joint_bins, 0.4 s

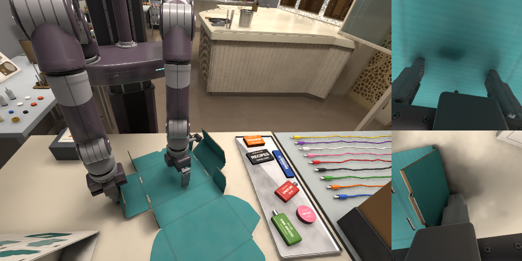R joints 4 55 32 82 -2 11 -3, 434 -218 28, -1 -1 -100, 1 -100 1, 0. L joints -26 68 15 80 -1 16 -63, 437 8 15, 0 0 -100, -100 -1 0, 94. Torso joints 823. Base. Camera 819 -175 581, -65 42 -64, 50 86 6

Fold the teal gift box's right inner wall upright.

122 112 128 140 128 132 134 14 128 128 128 128 128 128 128 255 128 128 128 128
